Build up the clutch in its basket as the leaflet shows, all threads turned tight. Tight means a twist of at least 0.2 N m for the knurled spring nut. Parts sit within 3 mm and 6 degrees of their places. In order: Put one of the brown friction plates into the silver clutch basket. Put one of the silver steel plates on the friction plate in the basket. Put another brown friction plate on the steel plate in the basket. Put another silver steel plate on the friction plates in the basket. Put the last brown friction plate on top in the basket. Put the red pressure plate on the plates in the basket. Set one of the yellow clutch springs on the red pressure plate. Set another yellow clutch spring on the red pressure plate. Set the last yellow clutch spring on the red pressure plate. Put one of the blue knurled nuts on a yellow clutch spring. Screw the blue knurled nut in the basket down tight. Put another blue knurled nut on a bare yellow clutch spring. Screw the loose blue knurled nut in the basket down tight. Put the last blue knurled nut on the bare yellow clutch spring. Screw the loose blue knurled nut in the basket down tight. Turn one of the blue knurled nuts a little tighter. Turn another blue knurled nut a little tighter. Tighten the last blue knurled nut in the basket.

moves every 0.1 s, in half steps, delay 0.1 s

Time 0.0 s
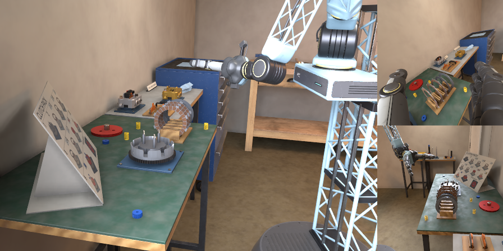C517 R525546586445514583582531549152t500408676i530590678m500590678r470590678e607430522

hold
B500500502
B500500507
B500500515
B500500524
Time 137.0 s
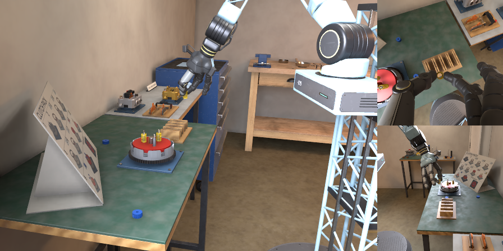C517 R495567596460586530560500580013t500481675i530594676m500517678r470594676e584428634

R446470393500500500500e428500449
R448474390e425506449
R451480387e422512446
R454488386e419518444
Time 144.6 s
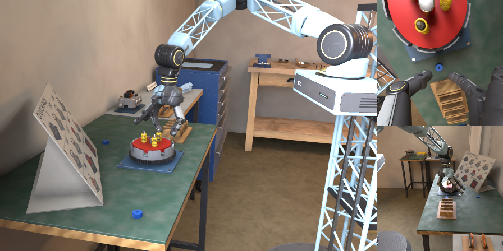C517 R481605576498600501410498544036t500469676i530623659m500529678r470623658e552474646

R501518501499490499500
hold
hold
hold
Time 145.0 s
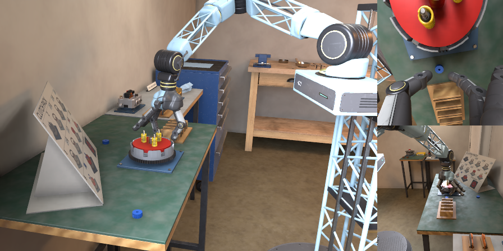C517 R481607576499600500408499540036t500469676i530623659m500529678r470623658e551477646

hold
R500502500
R500506497
R500510497
R499512499
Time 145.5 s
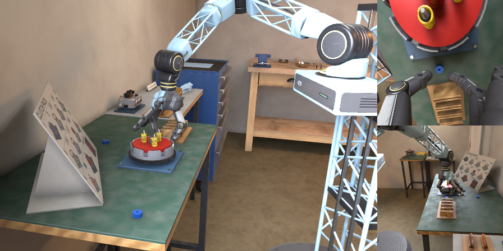C517 R481608576499600500409499540036t500469676i530623659m500529678r470623658e551477646

R500512500
R501512499
R501512499
R500512500
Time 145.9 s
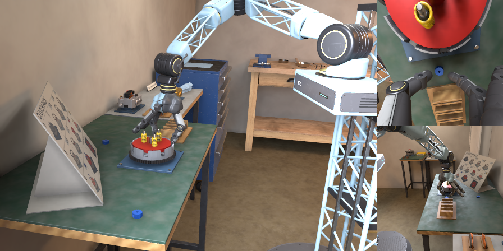C517 R481611575499600500409499540036t500469676i530623659m500529678r470623658e550479646

R499512501
R500510500
R500510500
R500510500
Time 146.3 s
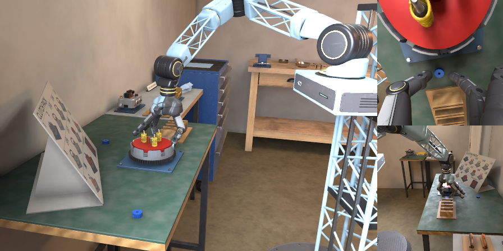C517 R481613575499600500409499540036t500469676i530623659m500529678r470623658e549480646

R500512500
R501510499
R503510500
R501510501
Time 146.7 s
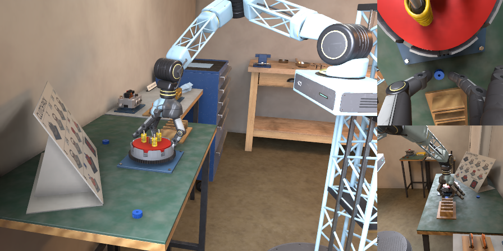C517 R481615575499600500409499540036t500469676i530623659m500529678r470623658e548482646

R500500500
Rt500499501
hold
hold
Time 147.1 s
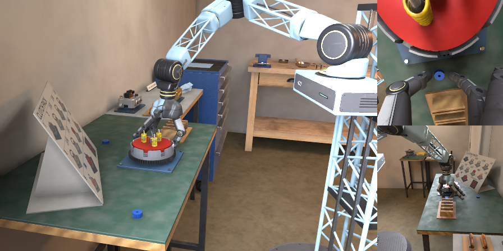C517 R481615575499600500409499541036t500469676i530623659m500529678r470623658e548482646

hold
Rt500499500
Rt500501500i500502498m500499500
R501502501t500504500m500496500
R500502503t500505500m500495500
Rt500505500m500495500
Rt500505500m500495500
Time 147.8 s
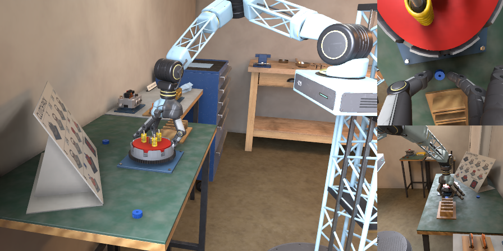C517 R481615576499600500409499540029t500472676i530622659m500525678r470623658e548481646

Rt500505500m500495500
Rt500505500m500495500
Rt500505500m500499500
Rt500503499i500502498m500496499r500501499
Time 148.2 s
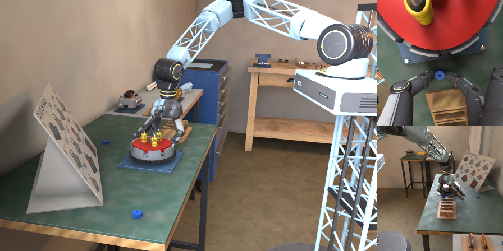C517 R481615576499600500409499540022t500476676i530622659m500521679r470623658e548481646

Rt500505498i500498502m500492497r500497502
Rt500504498i500494504r500493506
R500500500t500506498i500493505m500491497r500493506
R500494500i500494504r500495504
R500486500i500498501r500496503
